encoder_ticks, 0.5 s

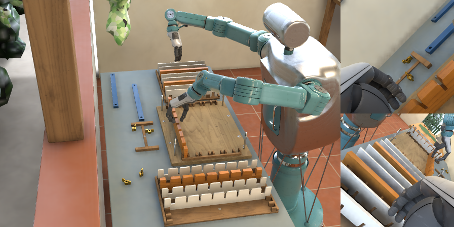R joints 97 66 -75 42 116 -108 -108, 481 -542 894, 0 0 -100, 0 100 0, 19, tips 15 30 124, 23 63 125, 6 64 126. L joints 124 13 -115 99 65 -65 94, 581 12 886, 3 0 -100, -100 4 -3, 19, tips 15 -30 124, 23 -64 125, 6 -64 125. Torso joints 187. Base. Camera 885 1473 1933, -15 -81 -56, -99 17 2
3156,2798,1196,2526,3373,823,823,19,15,30,124,23,63,125,6,64,126,3456,2196,742,3175,2789,1313,3116,19,15,-30,124,23,-64,125,6,-64,125,187,0,0,2048

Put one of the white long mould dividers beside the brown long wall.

3156,2799,1196,2528,3373,823,823,19,15,30,124,23,64,125,6,64,125,3530,2415,738,3301,2849,1432,2845,18,15,-30,124,23,-64,125,7,-64,125,187,0,0,2048
